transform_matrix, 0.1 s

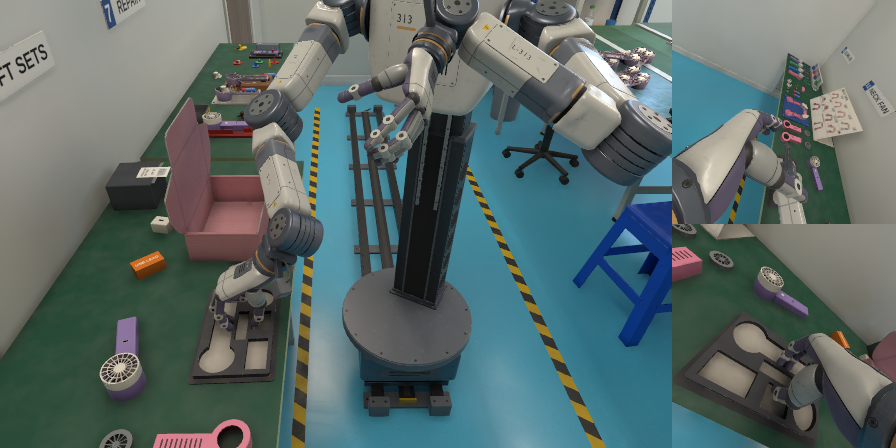R 677 -104 19, 1 -1 -100, 53 -85 2, 30, tips 15 25 124, 24 70 125, 6 70 125, -10 40 65, -21 39 59. L 545 58 401, 58 -67 -47, -65 -73 23, 96, tips 15 12 123, 21 -106 124, 4 -106 125, -13 -107 122, -28 -104 102. Camera 1087 327 671, -70 -39 -60, -49 87 0
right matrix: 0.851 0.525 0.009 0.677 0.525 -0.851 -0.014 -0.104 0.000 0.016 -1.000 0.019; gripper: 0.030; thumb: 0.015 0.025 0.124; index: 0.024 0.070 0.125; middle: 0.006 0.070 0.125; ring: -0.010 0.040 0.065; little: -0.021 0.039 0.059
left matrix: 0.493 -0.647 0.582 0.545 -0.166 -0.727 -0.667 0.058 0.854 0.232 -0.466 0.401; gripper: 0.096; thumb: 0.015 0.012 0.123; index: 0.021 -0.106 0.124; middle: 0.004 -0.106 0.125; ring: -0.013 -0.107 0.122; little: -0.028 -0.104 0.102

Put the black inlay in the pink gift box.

right matrix: 0.851 0.525 0.010 0.677 0.525 -0.851 -0.017 -0.105 -0.001 0.020 -1.000 0.022; gripper: 0.014; thumb: 0.017 0.040 0.121; index: 0.023 0.062 0.124; middle: 0.006 0.065 0.123; ring: -0.010 0.040 0.062; little: -0.020 0.039 0.056
left matrix: 0.494 -0.646 0.582 0.545 -0.166 -0.727 -0.666 0.058 0.854 0.232 -0.466 0.401
